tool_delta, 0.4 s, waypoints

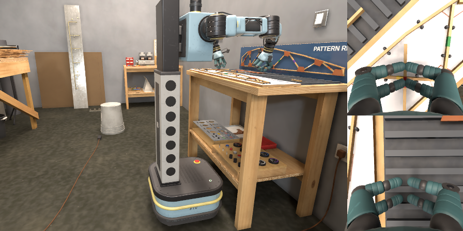R 578 113 1442, -9 94 33, 97 1 24, 7, tips 19 -12 110, 19 12 109, -19 11 109, -19 -11 109. L 361 112 1620, 30 94 -17, -50 0 -86, 0, tips 19 6 109, 19 -7 109, -19 -7 109, -19 7 109. Base. Camera 998, 0 28 96, 100 0 0

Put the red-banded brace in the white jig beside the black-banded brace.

R511503505499501500501i500500500m500500500r500500500 L493500498501500497500t500499499i500502498m500502498r500498498 B500500500
